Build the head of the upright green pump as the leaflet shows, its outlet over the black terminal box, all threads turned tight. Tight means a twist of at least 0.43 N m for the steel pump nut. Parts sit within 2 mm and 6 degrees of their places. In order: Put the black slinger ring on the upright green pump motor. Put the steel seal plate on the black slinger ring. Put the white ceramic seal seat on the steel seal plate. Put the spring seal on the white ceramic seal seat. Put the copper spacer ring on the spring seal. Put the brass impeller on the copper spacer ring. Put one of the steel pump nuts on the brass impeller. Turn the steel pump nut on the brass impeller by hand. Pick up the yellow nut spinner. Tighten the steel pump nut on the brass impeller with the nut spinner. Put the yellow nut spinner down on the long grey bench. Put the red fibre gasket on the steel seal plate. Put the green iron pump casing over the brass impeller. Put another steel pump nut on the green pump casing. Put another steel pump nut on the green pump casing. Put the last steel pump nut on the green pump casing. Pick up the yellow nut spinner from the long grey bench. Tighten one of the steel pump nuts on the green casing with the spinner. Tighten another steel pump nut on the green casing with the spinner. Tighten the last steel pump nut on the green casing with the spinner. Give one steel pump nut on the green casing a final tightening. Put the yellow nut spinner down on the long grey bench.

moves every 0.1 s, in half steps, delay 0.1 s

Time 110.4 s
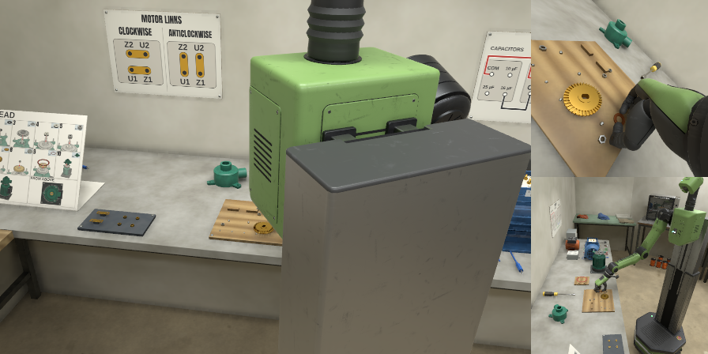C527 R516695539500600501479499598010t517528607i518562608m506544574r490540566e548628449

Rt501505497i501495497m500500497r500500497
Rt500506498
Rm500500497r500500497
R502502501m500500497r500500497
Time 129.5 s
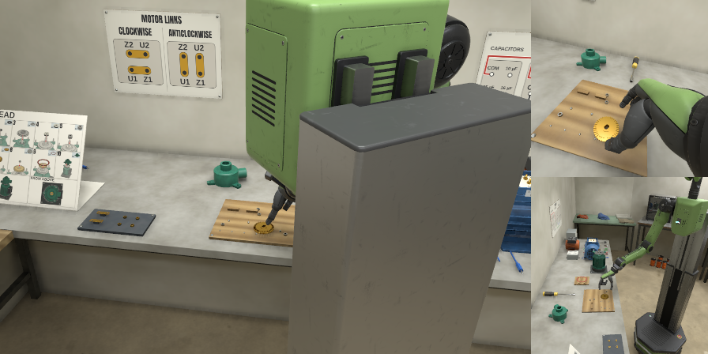C527 R504678532458591508520500598047t515505624i515589625m506544575r490540566e551615439

R475538510500494500500
R473546509500494500500
R483544506500496500500
R492538503
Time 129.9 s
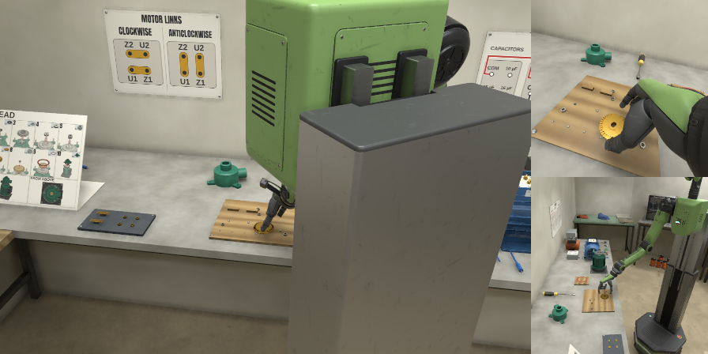C527 R500685533459591507517500599047t515505624i515589625m506544575r490540566e546614443

R497528501
R500516500
hold
hold
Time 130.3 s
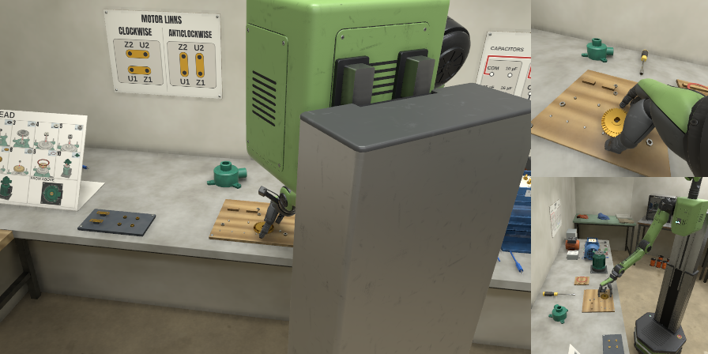C527 R499690533458591507516500599047t515504624i515589625m506544575r490540566e543612447

Rt500504500i500496500
Rt500505500
Ri500495500
Rt500505500i500495500
Rt500505500i500495500
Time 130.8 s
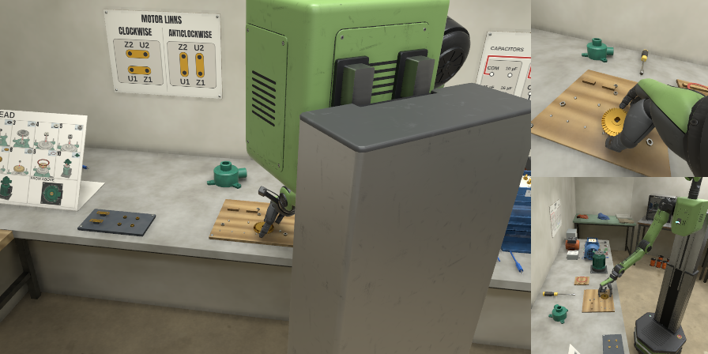C527 R499690533458591507516500599041t515509624i515584625m506544575r490540566e543612447

Ri500495500
Rt500504500i500501500
Rt499500500i500499500
Rt499507500i500492500m500500498r500500499
Rt500513499i501485499m500500497r500500497
Rt500517498i501482498m500500497
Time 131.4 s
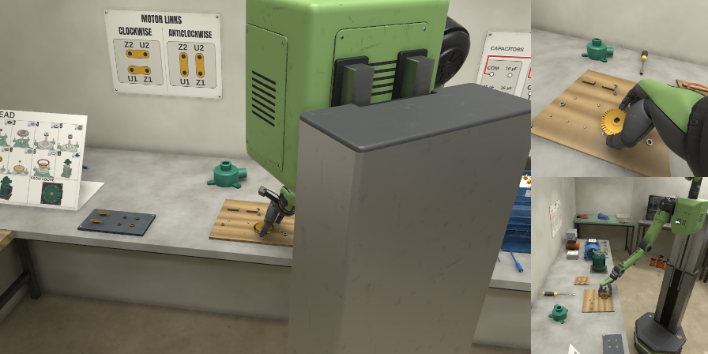C527 R499690533458591507516500599036t516511624i515582626m506544574r490540565e543612447

Rm500500497r500500497
Rt500519497i501482497m500500497r500500497
Rm500500497
Rm500500497r500500497
R500500500
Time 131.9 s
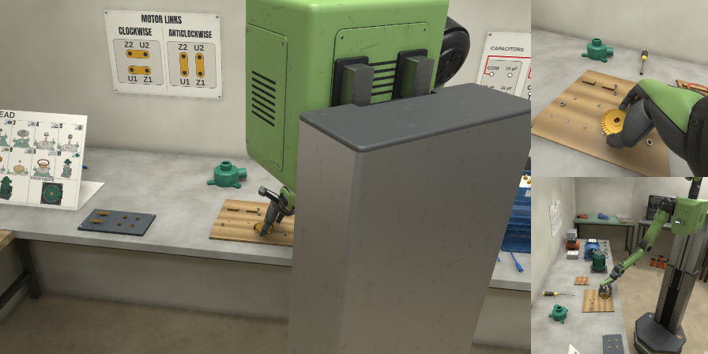C527 R499690533458591507516500599035t515513624i515581625m506544569r490540560e543612447

R500494500t501518498m500500497r500501497
R500486500
R499474502m500500497
R499466502m500500497r500501499
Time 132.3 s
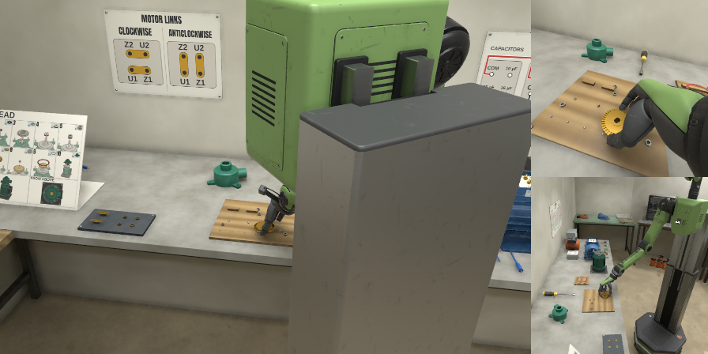C527 R499689533458591507517500599035t515512624i514581625m506544565r490541557e543612446

R500460500
R504454500501504503500
R519454501500510506500
R536454501499518508500
